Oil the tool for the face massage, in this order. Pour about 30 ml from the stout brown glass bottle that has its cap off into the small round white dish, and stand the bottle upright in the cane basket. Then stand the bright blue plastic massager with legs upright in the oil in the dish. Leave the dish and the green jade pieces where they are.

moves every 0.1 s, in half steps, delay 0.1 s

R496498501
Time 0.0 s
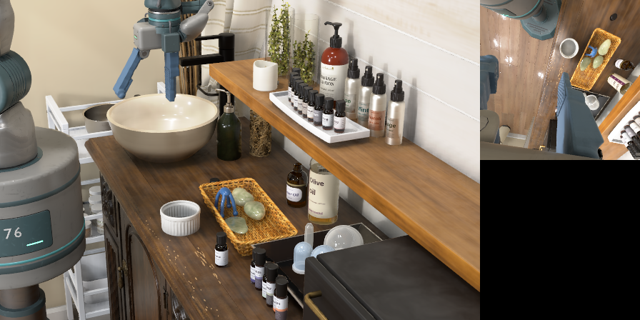C524 R464638637500600500592500539090e380535656

R501502504502502500500
R506508507505506497500
R517518511511514495500
R526528517517522492500
R533536521521528491500
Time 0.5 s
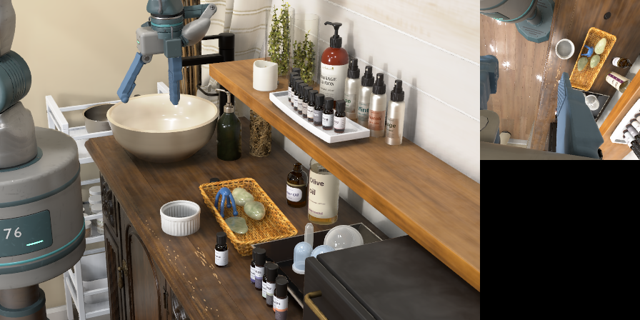C524 R466641638502600506594497533090e382535655

R536540523522528489500
R536540523522528489500
R536540523522530489500
R538540522524530488500
R538540522524530488500
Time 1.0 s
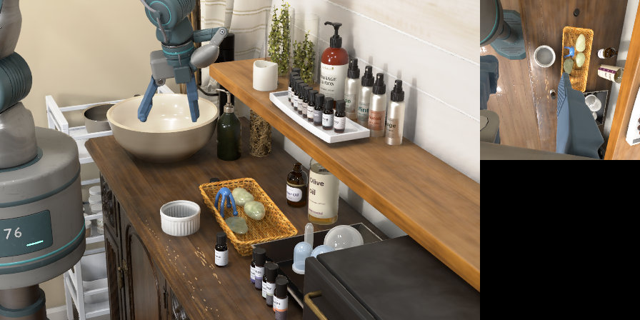C524 R477652644513596523599485506090e391537652

R538540522524528488500
R538538522522528489500
R540538522522530489500
R540538522524530488500
R539540520524530488500
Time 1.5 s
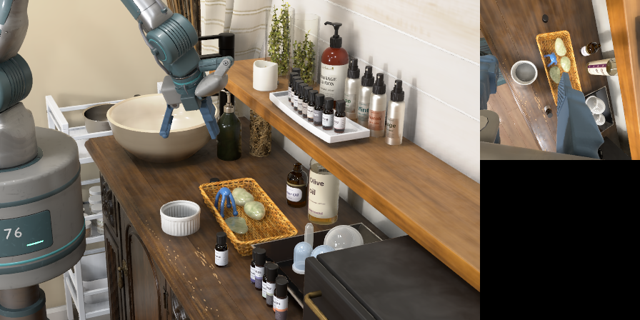C524 R487663649529589536595479476090e401540648

R539540520524528488500
R538538522524528488500
R540538522522530487500
R537538520522530489500
R537540520524530488496
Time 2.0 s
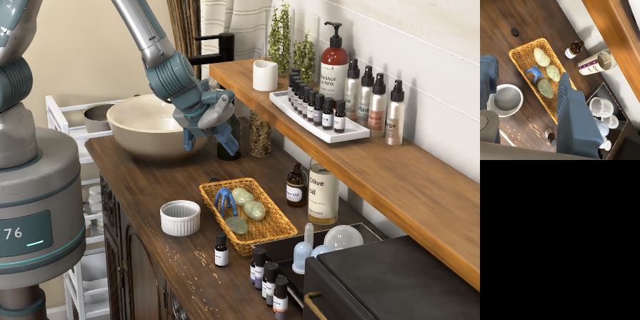C524 R498674654547577543583478449090e414546643

R539540520524530488500
R539540520524530486495
R539538518522528487500
R537538518522528487500
R539540520522530489500
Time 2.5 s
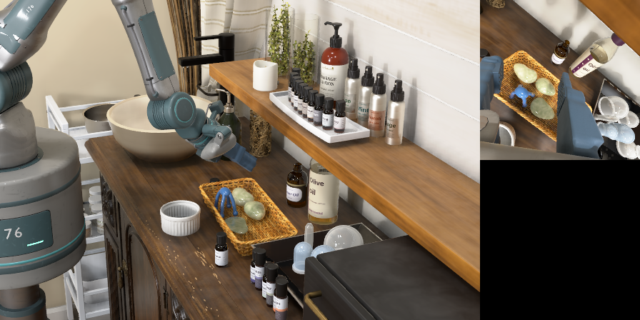C524 R508685658564563543565485426085e429556641

R544540521524530488497
R548540522522528489500
R550538522520526489500
R542530521514520491500
R531518518511512493500
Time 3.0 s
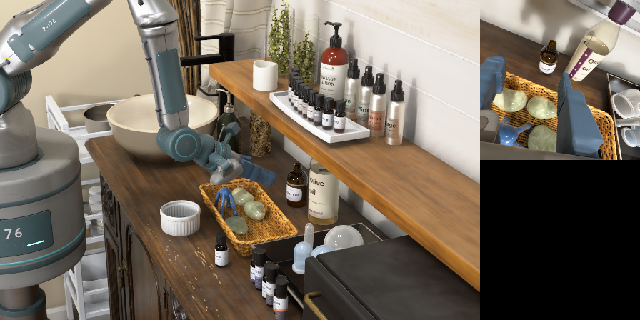C524 R520696663578550536544497410082e445570643

R517508511505506495500
hold
hold
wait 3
R498496500
R497494503
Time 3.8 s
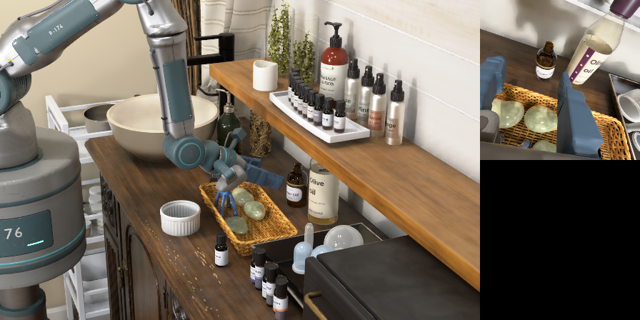C524 R524698665581547535540498408082e450575645

hold
hold
hold
R508500506502502500497
R522506514502502500491
R541516526502504500500
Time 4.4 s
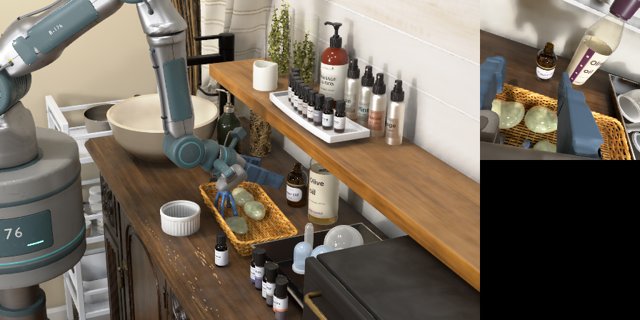C524 R524698666581547535540499408082e450575646

R557524532502504500492
R559530536
R552528531502502498493
R533520527
R515512523
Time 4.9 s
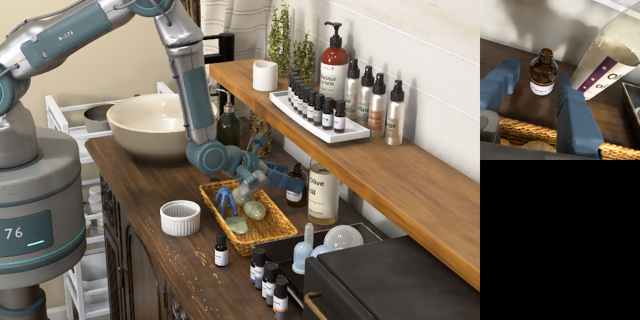C524 R538705673582546533538500407063e456584652

R503504514
R499500506
hold
R498496500500500500460
R496496501500500500460
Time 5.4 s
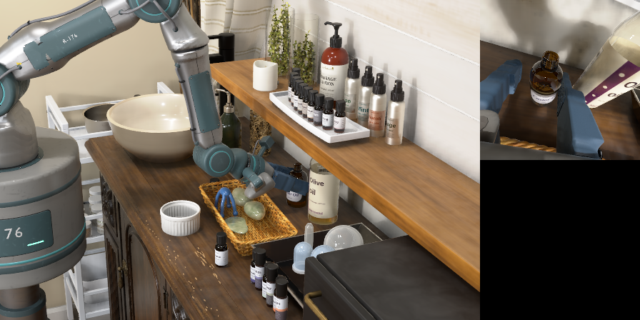C524 R540707676583545533537500407063e458587655

R496496501500500500460
R498498500500500500460
R498498500500500500460
R498498500500500500490
R498498500500500500490
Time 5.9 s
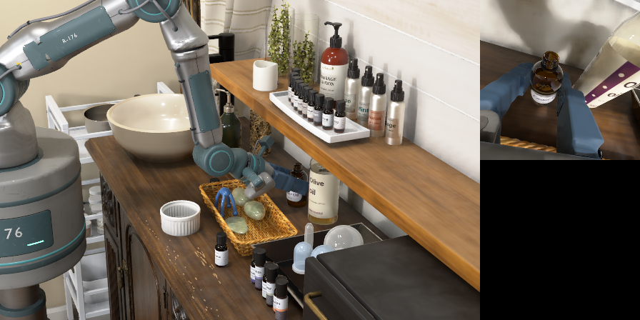C524 R540706676583545533537500407044e458587655

R498498500500500500490
hold
hold
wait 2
R496486499498498498500
R491476496495494495500
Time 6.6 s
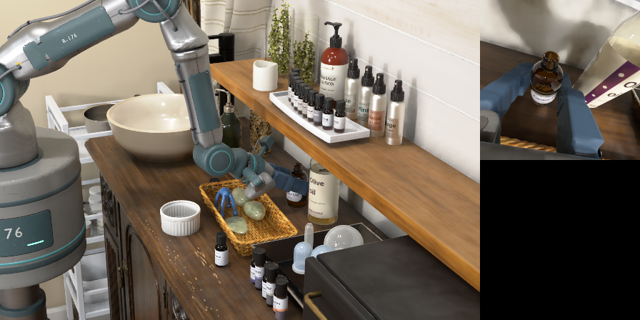C524 R540706676583546533537501407044e458587655

R483468489487486489500
R476466483481480482500
R474458477477476479500
R474450475477474481500
R471440472476474483500
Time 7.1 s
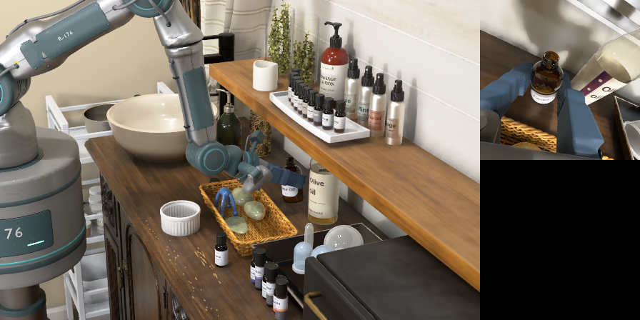C524 R536700672583541539548485414044e455582650

R465436471474474485500
R452444468472474486500
R439458465472474486500
R423474458472474486500
R412484456472474486500
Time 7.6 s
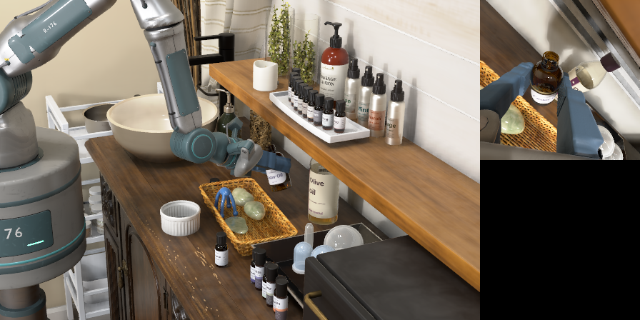C524 R526687664578541548562459433044e445571640

R405492454472474486500
R404494454472474486500
R404496454475474487500
R406496456474474485500
R417496461474478483500
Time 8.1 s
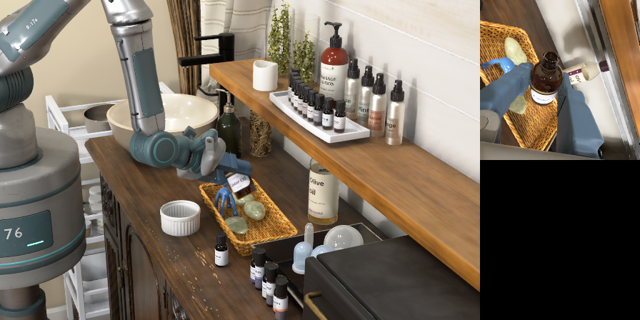C524 R503685652572544554568438461044e434565627

R431496468473482479500
R448500479472486476500
R462502486473490473500
R475502491473494471500
R482502492475496469500
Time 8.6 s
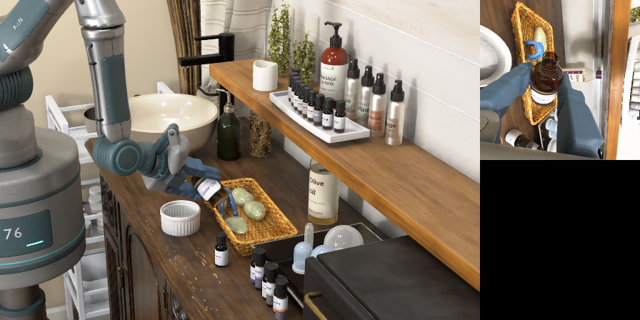C524 R487685644572543554557419488044e428564618

R487500495475498469500
R489500496477498470500
R492500502482498473500
R494500501487500478500
hold
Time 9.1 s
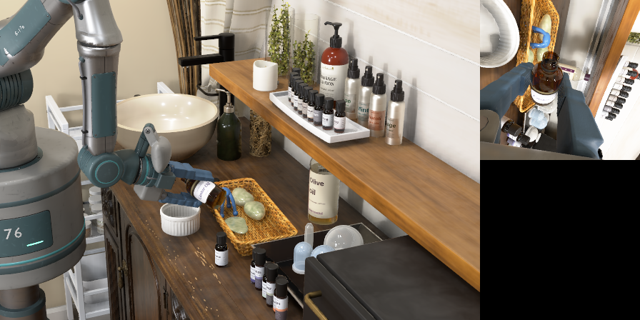C524 R485685643581534548535406507044e430569612

R496498501497500497500
R497496503
hold
hold
hold
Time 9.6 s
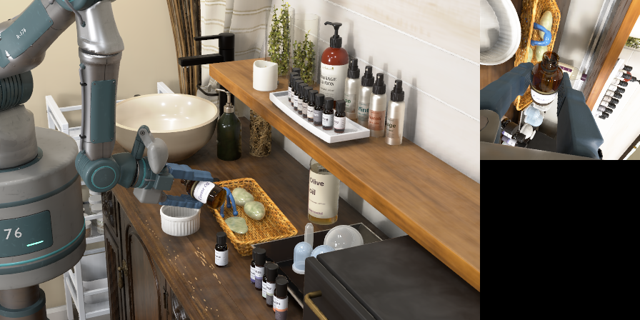C524 R484686643583531547530405510044e432571611

hold
hold
hold
hold
hold
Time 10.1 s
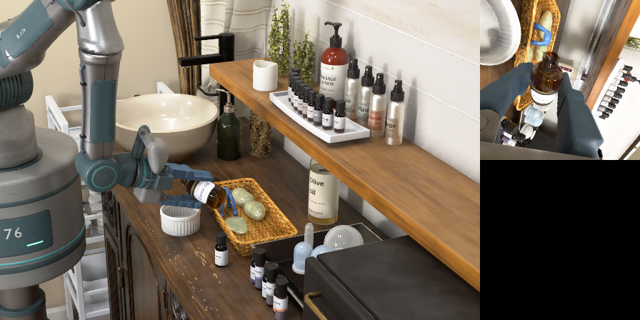C524 R484686643583531547530405510044e432571611

hold
hold
hold
hold
hold
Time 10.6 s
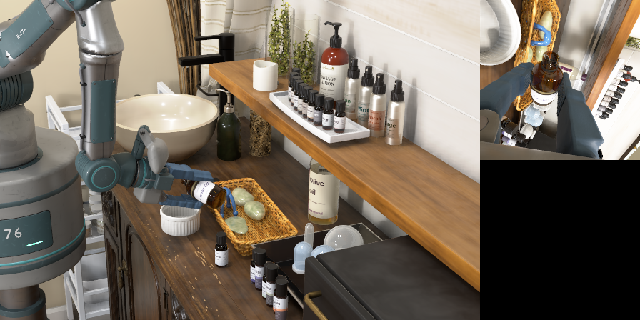C524 R484686643583531547530405510044e432571611

hold
hold
R496498501497500495500
R494498501494500491500
R494500501494500491500
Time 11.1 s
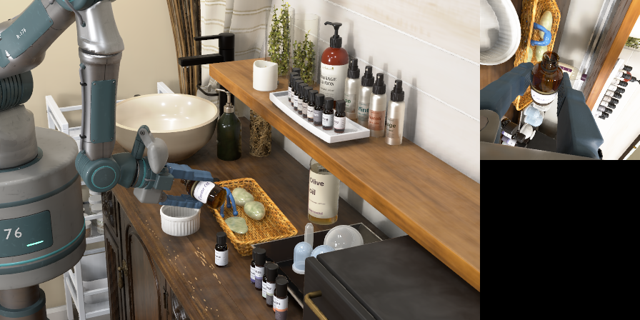C524 R484686643583531547529405511044e432572611

R495502503
R497502503497500497500
hold
R496496501497500497500
hold
